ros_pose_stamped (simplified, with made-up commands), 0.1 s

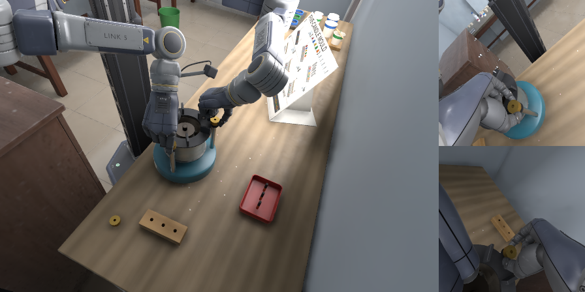R 480 -71 168, 0 0 -100, 82 -57 0, 10, tips 15 30 124, 15 65 125, 7 45 63, -10 43 56, -22 42 51. L 459 76 170, 0 0 -100, 90 43 0, 11, tips 15 -29 124, 15 -64 126, 7 -45 62, -10 -43 56, -22 -42 51. Base. Camera 847 -221 649, -48 41 -77, 55 83 10
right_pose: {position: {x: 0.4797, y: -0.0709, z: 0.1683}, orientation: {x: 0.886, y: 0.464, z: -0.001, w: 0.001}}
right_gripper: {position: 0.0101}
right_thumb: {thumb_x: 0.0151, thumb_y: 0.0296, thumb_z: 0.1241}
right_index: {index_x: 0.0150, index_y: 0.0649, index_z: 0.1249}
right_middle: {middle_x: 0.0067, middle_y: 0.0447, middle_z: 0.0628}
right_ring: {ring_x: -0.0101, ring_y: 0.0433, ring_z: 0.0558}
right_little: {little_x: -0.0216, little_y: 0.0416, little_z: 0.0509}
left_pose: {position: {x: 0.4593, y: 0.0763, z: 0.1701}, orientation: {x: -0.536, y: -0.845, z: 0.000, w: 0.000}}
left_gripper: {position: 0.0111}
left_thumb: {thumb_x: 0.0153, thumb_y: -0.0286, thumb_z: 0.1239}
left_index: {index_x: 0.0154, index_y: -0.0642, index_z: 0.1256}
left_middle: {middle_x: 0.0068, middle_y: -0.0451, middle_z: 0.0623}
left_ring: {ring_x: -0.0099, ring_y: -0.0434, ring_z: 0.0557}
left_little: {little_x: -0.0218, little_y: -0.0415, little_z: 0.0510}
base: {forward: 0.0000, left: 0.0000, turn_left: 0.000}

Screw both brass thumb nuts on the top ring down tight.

right_pose: {position: {x: 0.4801, y: -0.0714, z: 0.1697}, orientation: {x: 0.886, y: 0.464, z: -0.002, w: 0.002}}
right_gripper: {position: 0.0000}
right_thumb: {thumb_x: 0.0181, thumb_y: 0.0474, thumb_z: 0.1186}
right_index: {index_x: 0.0176, index_y: 0.0478, index_z: 0.1194}
right_ring: {ring_x: -0.0102, ring_y: 0.0436, ring_z: 0.0555}
right_little: {little_x: -0.0212, little_y: 0.0416, little_z: 0.0509}
left_pose: {position: {x: 0.4591, y: 0.0766, z: 0.1712}, orientation: {x: -0.536, y: -0.844, z: 0.001, w: 0.001}}
left_gripper: {position: 0.0000}
left_thumb: {thumb_x: 0.0164, thumb_y: -0.0452, thumb_z: 0.1189}
left_index: {index_x: 0.0182, index_y: -0.0452, index_z: 0.1191}
left_middle: {middle_x: 0.0068, middle_y: -0.0443, middle_z: 0.0631}
left_ring: {ring_x: -0.0100, ring_y: -0.0437, ring_z: 0.0555}
left_little: {little_x: -0.0213, little_y: -0.0411, little_z: 0.0514}
base: {forward: -0.0001, left: 0.0000, turn_left: 0.000}
